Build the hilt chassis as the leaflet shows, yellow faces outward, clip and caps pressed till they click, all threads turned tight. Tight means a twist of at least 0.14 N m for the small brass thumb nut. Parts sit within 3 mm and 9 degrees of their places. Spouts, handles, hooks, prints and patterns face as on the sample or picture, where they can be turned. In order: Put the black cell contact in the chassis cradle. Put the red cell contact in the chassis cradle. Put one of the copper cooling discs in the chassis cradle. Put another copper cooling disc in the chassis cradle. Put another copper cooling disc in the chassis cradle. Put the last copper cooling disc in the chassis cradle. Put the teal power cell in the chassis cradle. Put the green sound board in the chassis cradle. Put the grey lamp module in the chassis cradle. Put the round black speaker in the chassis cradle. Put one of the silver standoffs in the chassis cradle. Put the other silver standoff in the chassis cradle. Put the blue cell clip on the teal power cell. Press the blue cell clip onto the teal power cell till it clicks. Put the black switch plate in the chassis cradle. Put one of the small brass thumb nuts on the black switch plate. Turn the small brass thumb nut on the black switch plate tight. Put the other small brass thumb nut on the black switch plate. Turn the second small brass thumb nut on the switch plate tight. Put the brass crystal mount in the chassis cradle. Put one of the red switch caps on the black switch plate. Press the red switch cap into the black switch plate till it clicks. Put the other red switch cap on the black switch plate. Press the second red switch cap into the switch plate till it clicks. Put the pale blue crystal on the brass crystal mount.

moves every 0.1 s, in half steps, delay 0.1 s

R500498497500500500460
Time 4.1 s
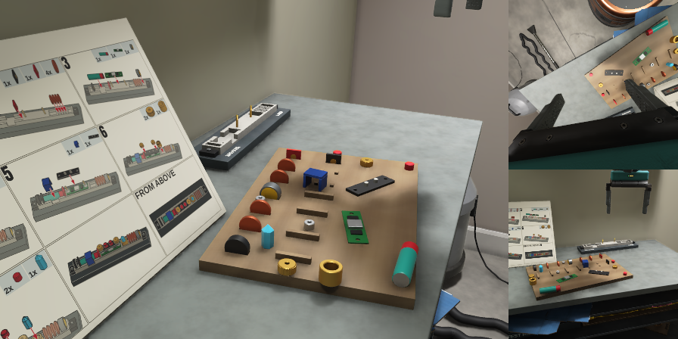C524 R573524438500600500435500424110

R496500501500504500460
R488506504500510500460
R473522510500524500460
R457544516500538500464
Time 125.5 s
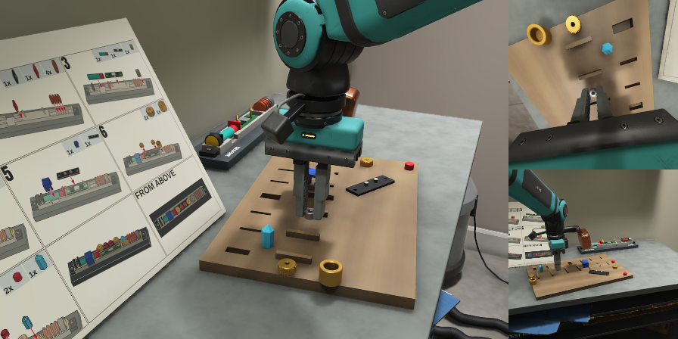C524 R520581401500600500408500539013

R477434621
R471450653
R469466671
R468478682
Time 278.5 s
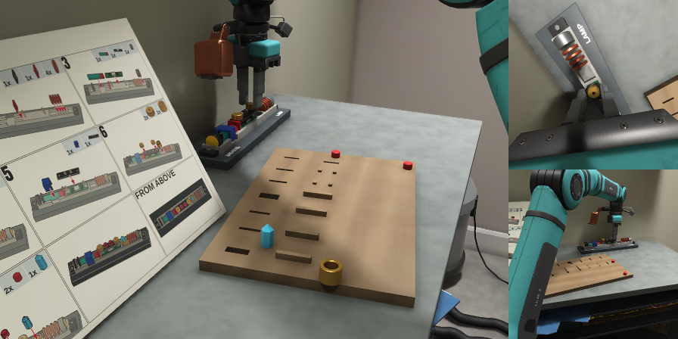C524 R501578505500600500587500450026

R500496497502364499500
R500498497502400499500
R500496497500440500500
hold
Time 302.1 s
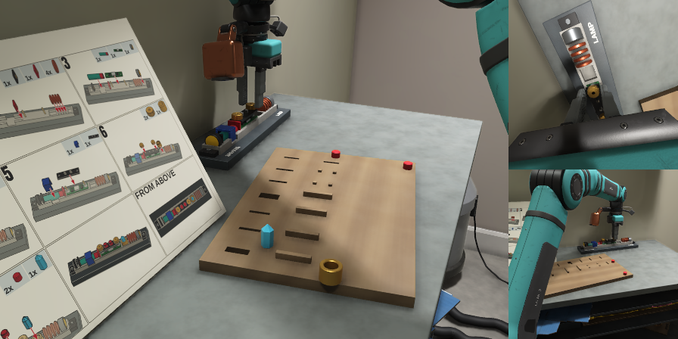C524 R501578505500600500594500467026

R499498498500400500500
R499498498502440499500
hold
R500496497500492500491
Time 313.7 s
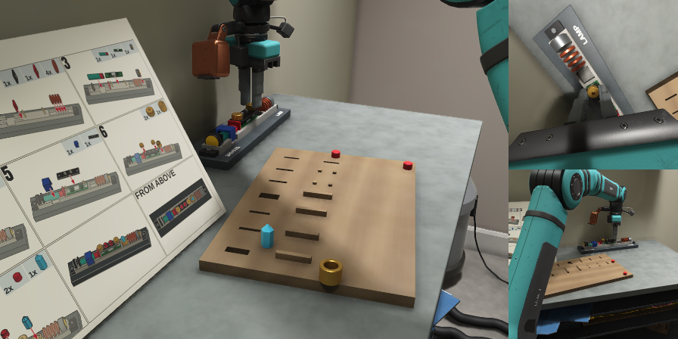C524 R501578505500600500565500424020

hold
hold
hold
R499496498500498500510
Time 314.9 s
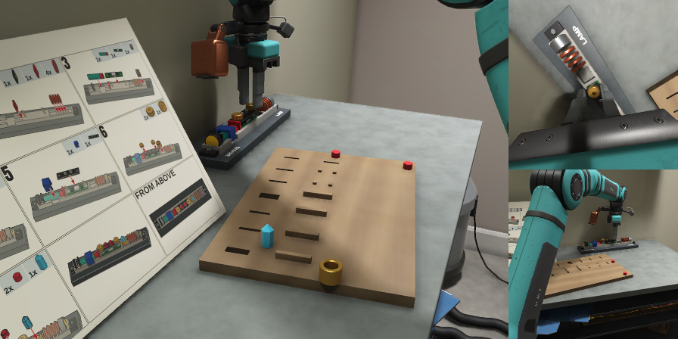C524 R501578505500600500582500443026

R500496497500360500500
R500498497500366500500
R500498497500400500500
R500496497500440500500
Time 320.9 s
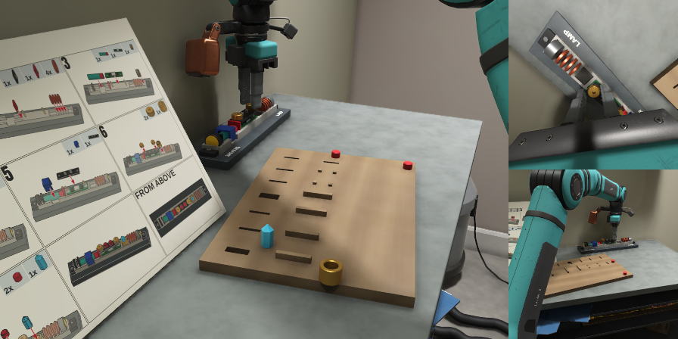C524 R501578505500600500559500419026

hold
R500496497500492500500
R500496497500458500500
R500496497500416500500
R500496497500382500500
R500496497500366500500
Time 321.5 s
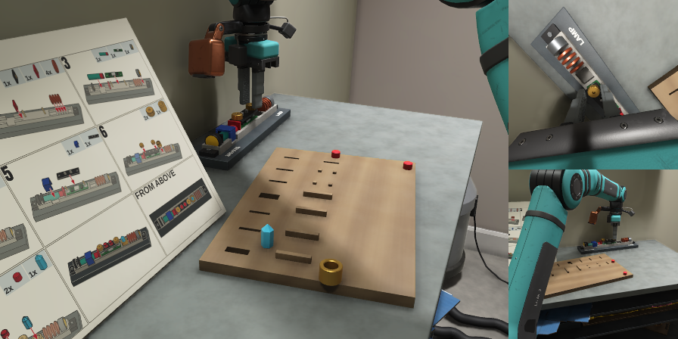C524 R501578505500600500577500436026

R500496497500360500500
R500498497500366500500
R500498497502400499500
R500498497502440499500
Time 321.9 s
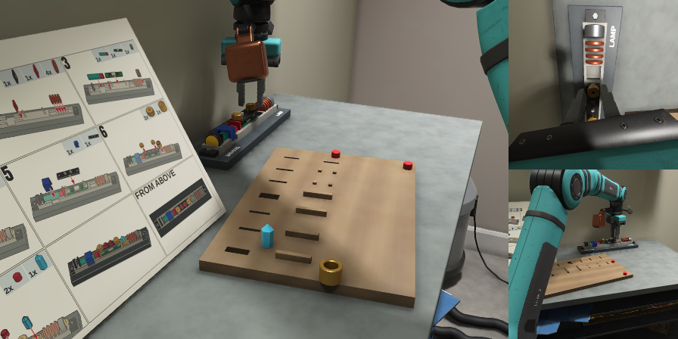C524 R501578505500600500600500502026

hold
R500496497500492500490
hold
hold
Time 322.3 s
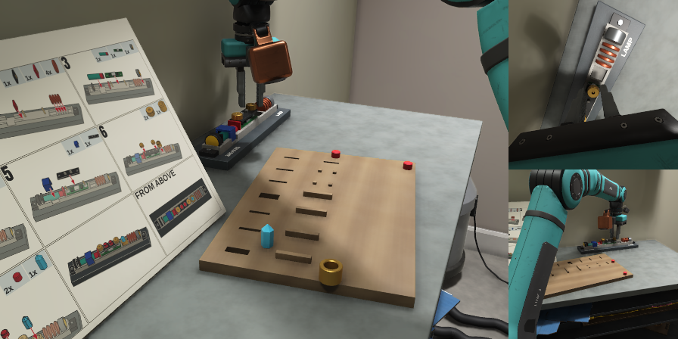C524 R501578505500600500598500520020

hold
R502496499500508500500
R502496499500542500500
R502496499500582500500
R500496497500616500500
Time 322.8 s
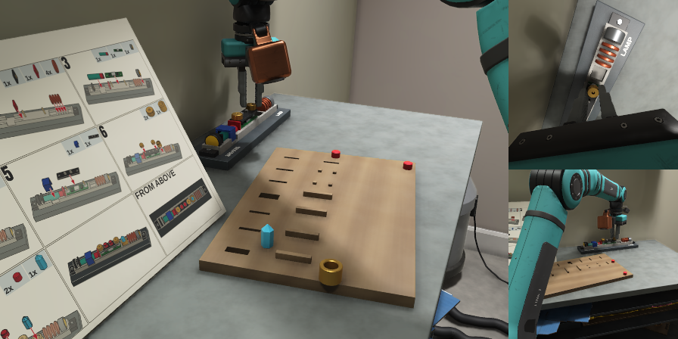C524 R501578505500600500599500510020

R499496498500634500500
R499496498500640500500
R499496498500636500500
R499496498500600500500
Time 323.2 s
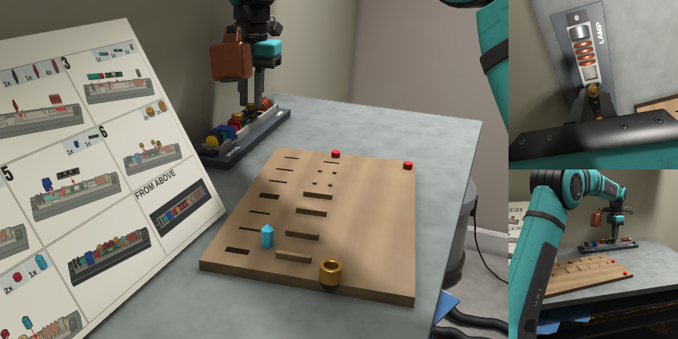C524 R501578505500600500584500445020

R500496500500560500500
hold
hold
hold
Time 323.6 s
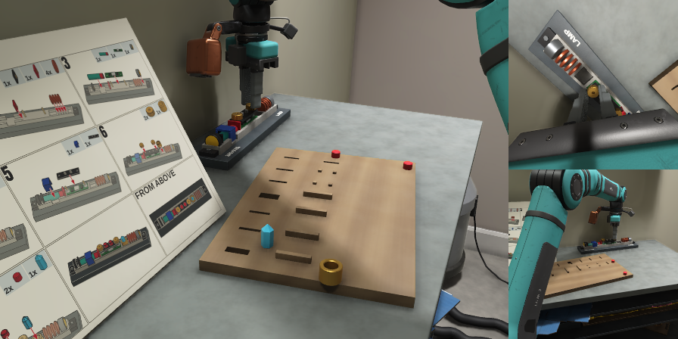C524 R501578505500600500560500420020

hold
R499496498502500499510
R499496498502498499506
hold
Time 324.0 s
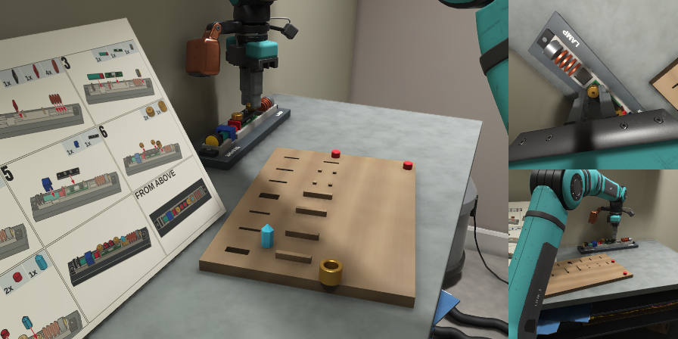C524 R501578505500600500559500419028

R500496497
hold
hold
R500496497501494502500
R500496497500458500500
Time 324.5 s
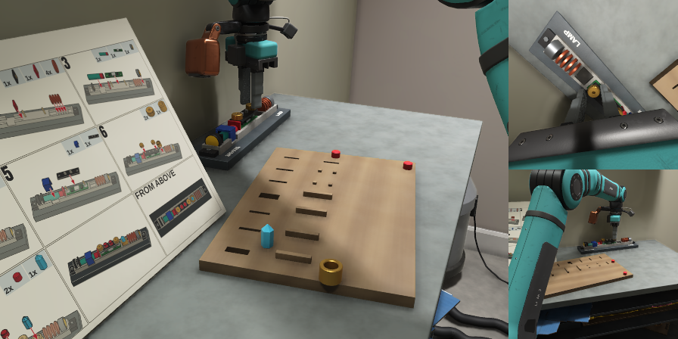C524 R501578505501600500560500420026

R500496497500418500500
R500496497500384500500
R500498497500366500500
R500496497500360500500
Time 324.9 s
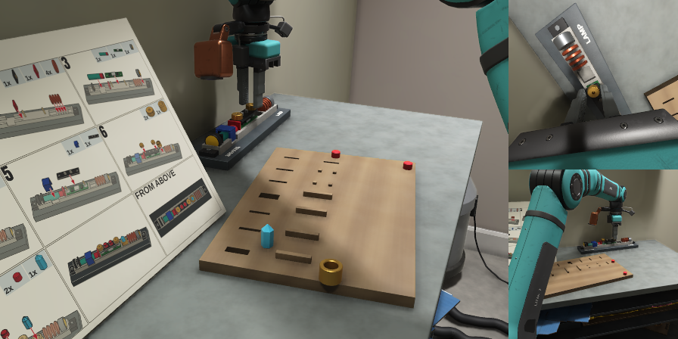C524 R501578505500600500587500450026

R500496497500366500500
R499496498500400500500
R500496497500440500500
hold
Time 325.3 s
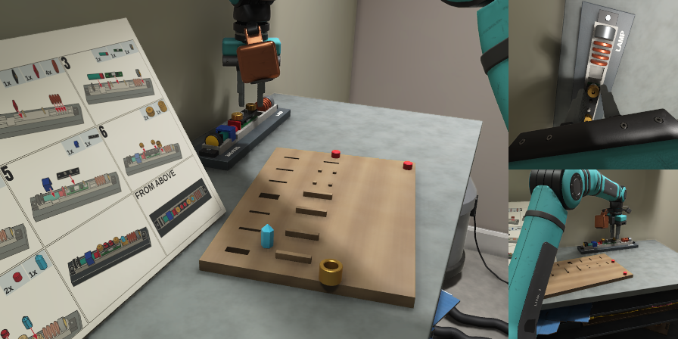C524 R501578505500600500599500513026

R500498497500492500491
hold
hold
hold
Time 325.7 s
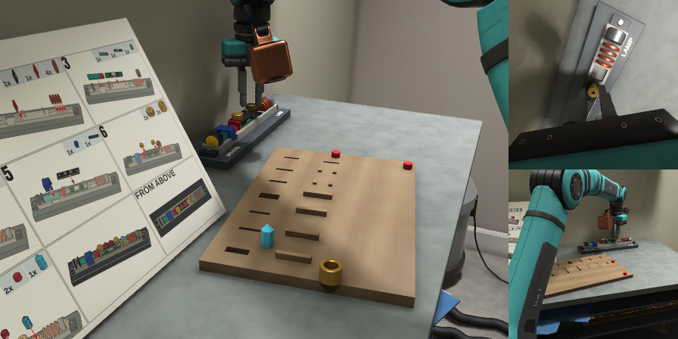C524 R501578505500600500598500520020

R502498499500508500496
R502498499500542500500
R502498499500582500500
R500498497500616500500
R499498498500634500500
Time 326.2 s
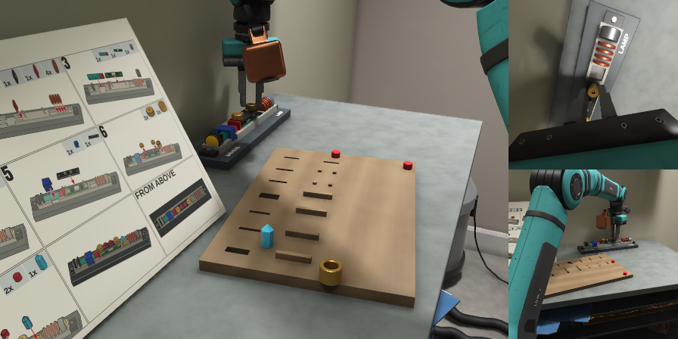C524 R501578505500600500600500496020

R499498498500640500500
R499498498500634500500
R499496498500600500500
hold
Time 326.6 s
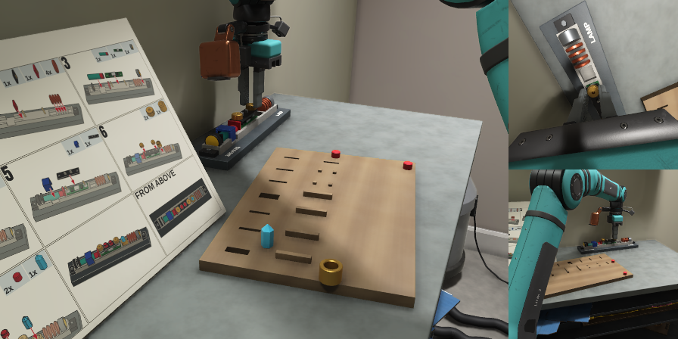C524 R501578505500600500573500432020

R500496500502526499500
hold
hold
hold
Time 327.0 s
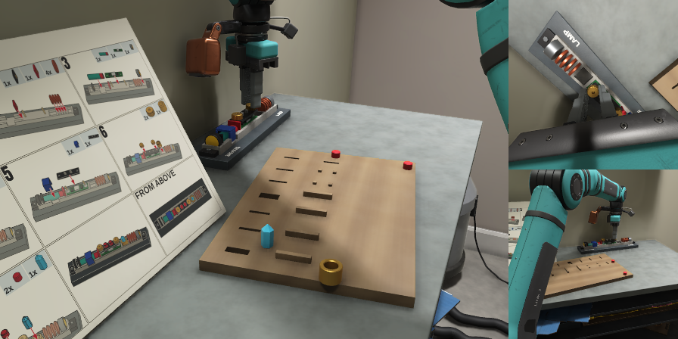C524 R501578505500600500559500420020

hold
R499496498500498500510
R499496498500498500506
hold
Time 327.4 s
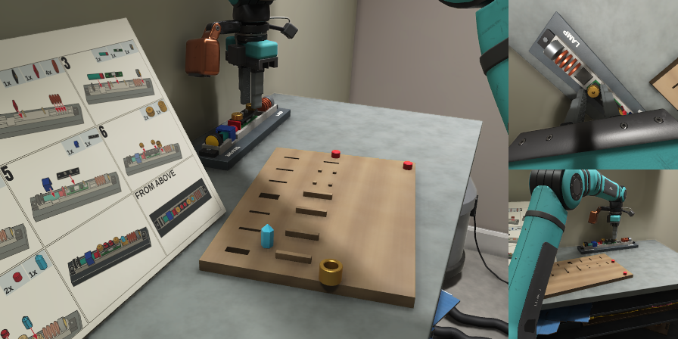C524 R501578505500600500560500420027

R500496497
R500496497501500502500
hold
R502496499501494502500
R500496497500458500500
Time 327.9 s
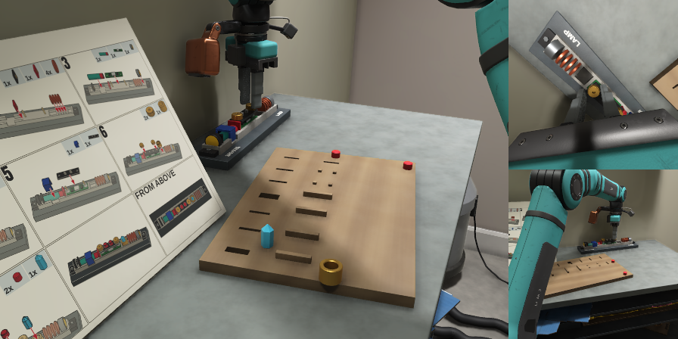C524 R501578505500600500560500420026

R500496497500418500500
R500496497500382500500
R500498497500366500500
R500496497500360500500
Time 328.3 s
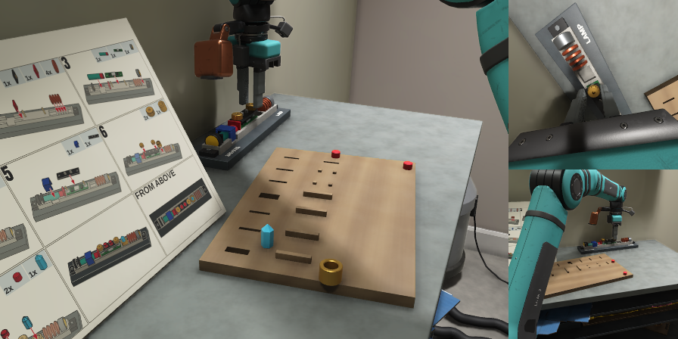C524 R501578505500600500587500450026

R500498497502366499500
R500496497502400499500
R500496497502440499500
hold
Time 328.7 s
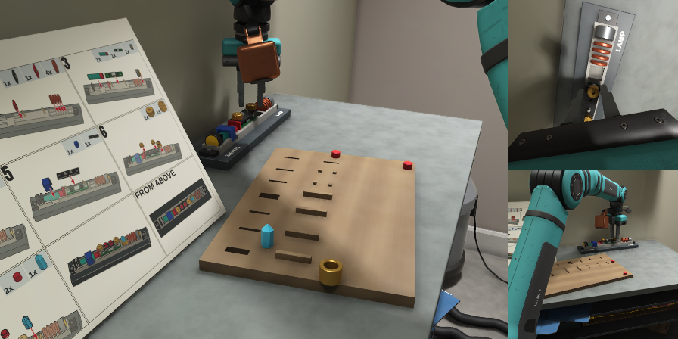C524 R501578505500600500599500513026

R500498497500492500474
hold
hold
hold
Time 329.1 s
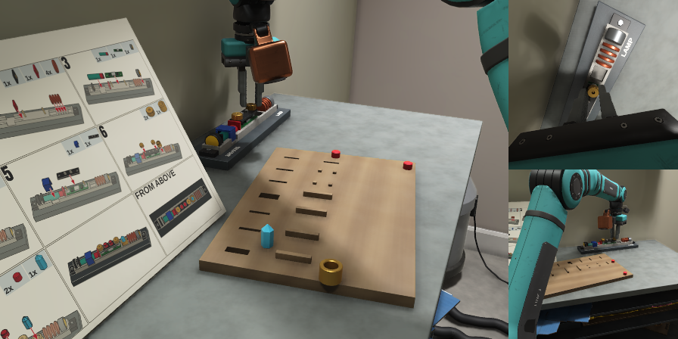C524 R501578505500600500598500520019

R500498497500506500500
R500498497500540500500
R500498497500578500500
R500498497500610500500
R500498497500624500500
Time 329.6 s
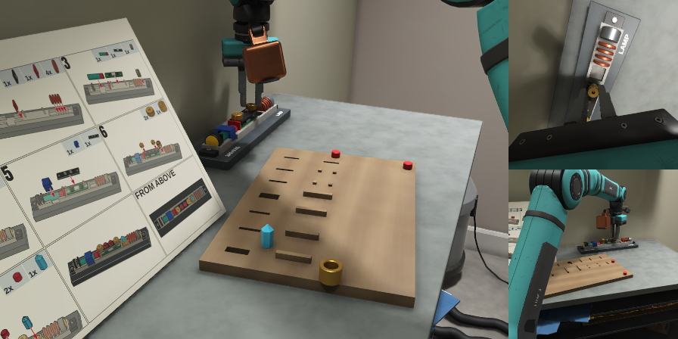C524 R501578505500600500600500497019

R500498497500630500500
R500498497500626500500
R500496497500594500500
R499496498500556500500
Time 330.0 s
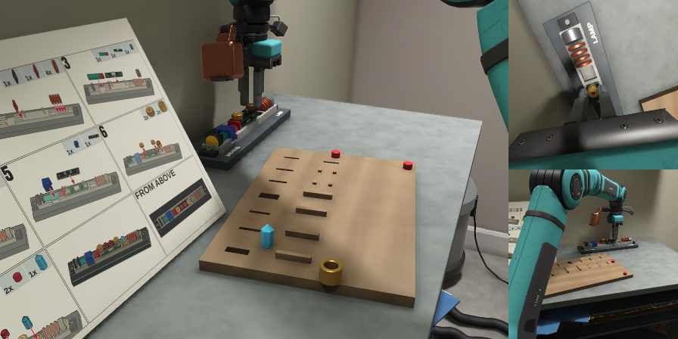C524 R501578505500600500577500436019

hold
hold
hold
hold
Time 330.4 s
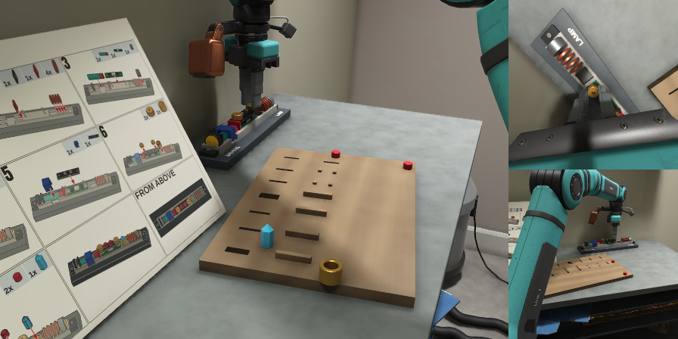C524 R501578505500600500566500425019

R499496498500510500500
R499496498500516500500
R499496498500516500500
hold
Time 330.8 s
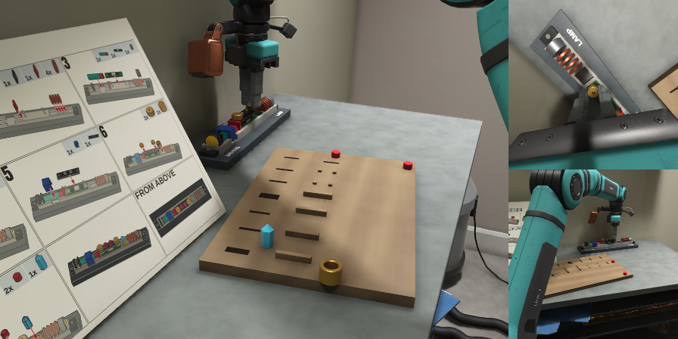C524 R501578505500600500562500422019

hold
hold
hold
R499496498500502500510
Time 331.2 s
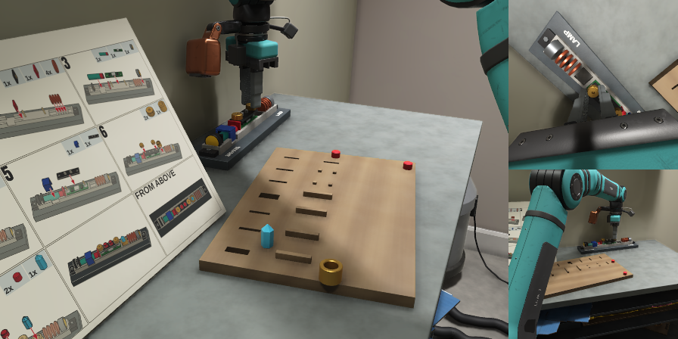C524 R501578505500600500560500420019

R499496498500502500507
hold
hold
hold
hold
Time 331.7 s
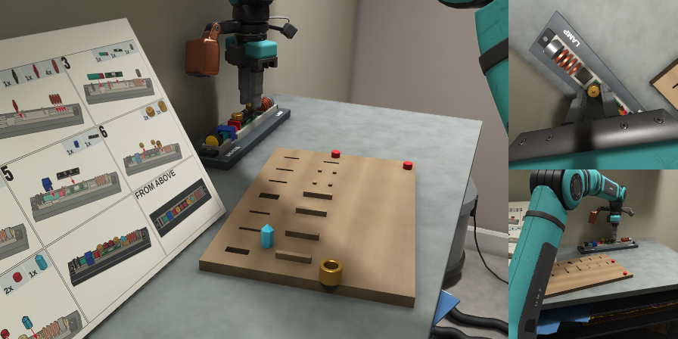C524 R501578505500600500559500420026

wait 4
R502484496
R503470490
R507460462501498502500
R513460426501496502500
R520466381500492500500
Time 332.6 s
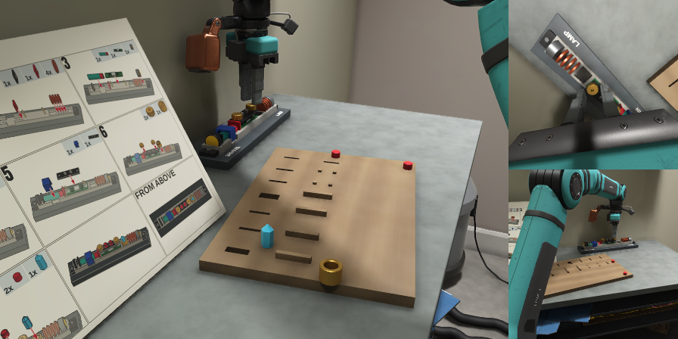C524 R502575503500600500560500420026

R526474347500490500507
R530482324500490500500
R532488313500490500500
R531494309500490500500
